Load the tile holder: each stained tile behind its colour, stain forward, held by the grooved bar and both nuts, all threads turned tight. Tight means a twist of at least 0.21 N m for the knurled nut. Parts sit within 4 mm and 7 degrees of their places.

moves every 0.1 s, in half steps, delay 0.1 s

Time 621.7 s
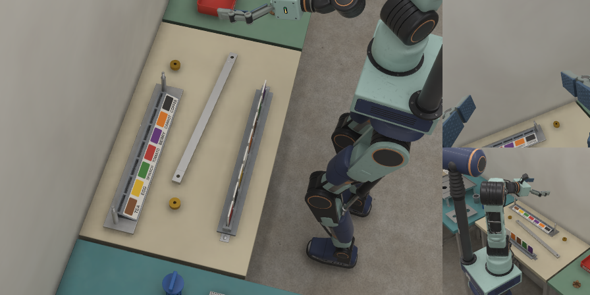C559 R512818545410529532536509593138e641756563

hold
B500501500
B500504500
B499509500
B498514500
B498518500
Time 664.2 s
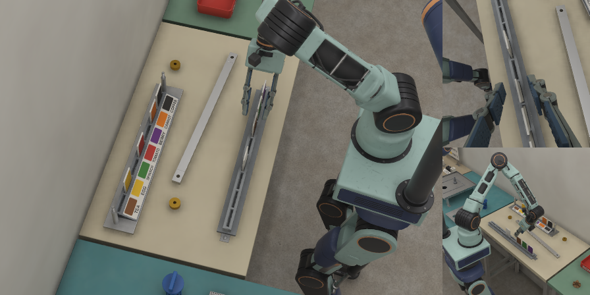C559 R533904523488587452403499524041e539785491

R501544502
R501536502
R500530500502500499500
R500524500
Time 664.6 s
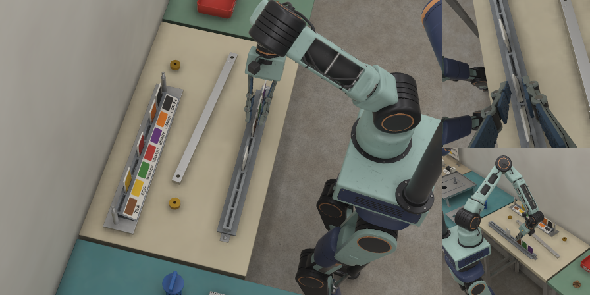C559 R533913524488587452403500524023e535790495

R500514500
hold
hold
R500500500500500500477
hold
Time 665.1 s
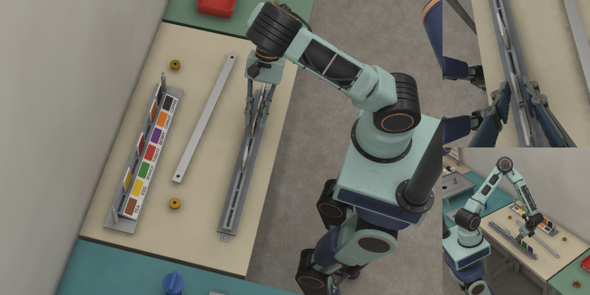C559 R533916523488587452403500524023e534792496

hold
hold
hold
hold
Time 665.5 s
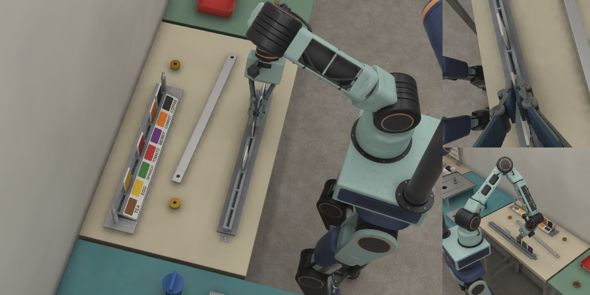C559 R533916524488587452403500524003e534792496

hold
hold
R500478500e506488487
R500452500e519472480
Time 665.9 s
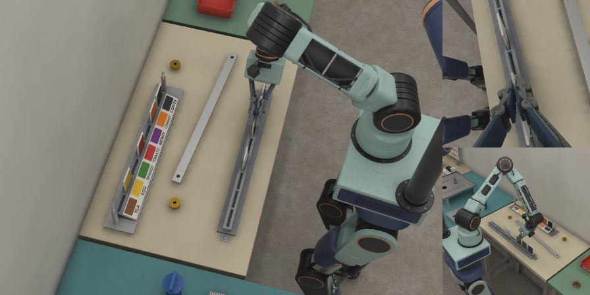C559 R533915524488587452403500524003e534792496

R500426500e535452476
R495412496e545444470
R472416484e545452461
R447430468e536464454
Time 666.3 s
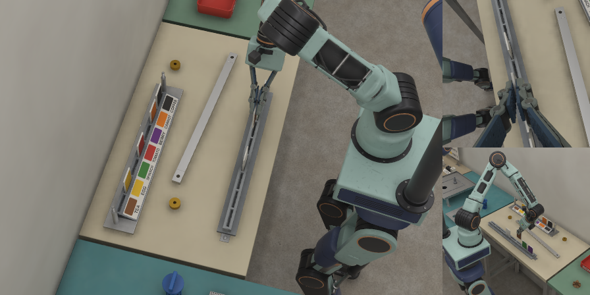C559 R532899523488587453403500524003e541783490

R424458456e519484452
R410484447e501504458
R404500444e491514464
R405502446e488516467
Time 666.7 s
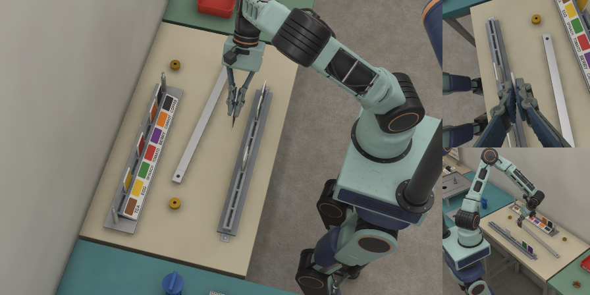C559 R515891513489587452403501524003e545779480

R407502445e488518470
R404502444e486522471
R404502444e484524472
R405500446e482528476
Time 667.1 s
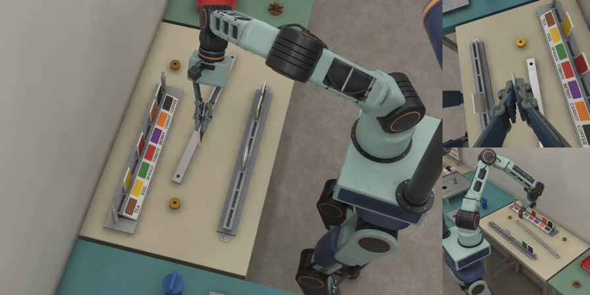C559 R494892501489587452403501524003e542783473

R405500446
R404502444
R406502448
R406500448
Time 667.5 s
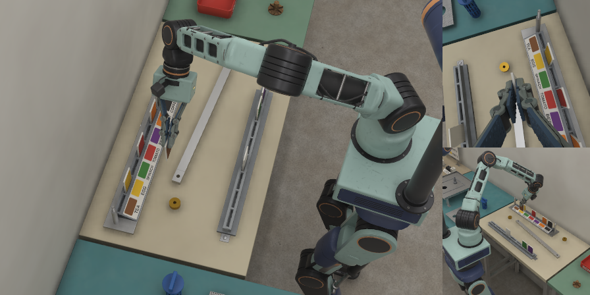C559 R473892489489587452403501524003e538790468

R406500448e472544491
R410502450e471548493
R426502459
R448500474
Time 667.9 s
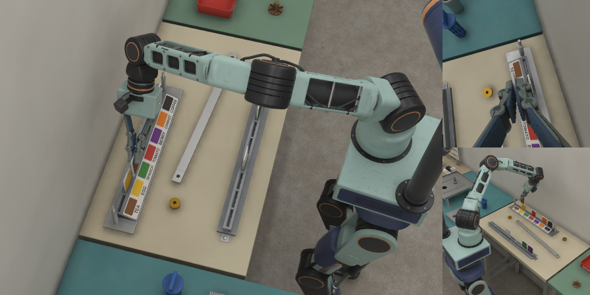C559 R454892477489587452403501524003e532799466

R474500487
R492500498
hold
hold
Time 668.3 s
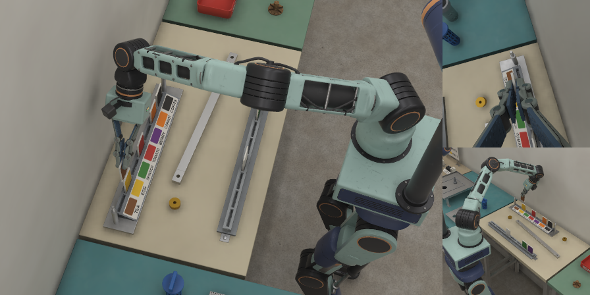C559 R449892475488587452403500524003e530803467

hold
hold
R499500503
hold
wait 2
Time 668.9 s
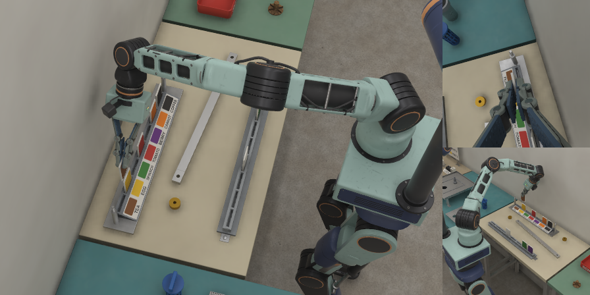C559 R449892475488587452403500524003e530803467

R494504478
R489508456
R489510449
R491512457
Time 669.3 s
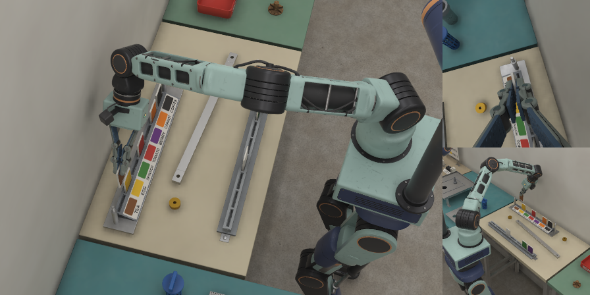C559 R447893469488587452403500524003e530803466

R494520473
R495534487e492522491
R499554494e487530494
R499566498e486534496
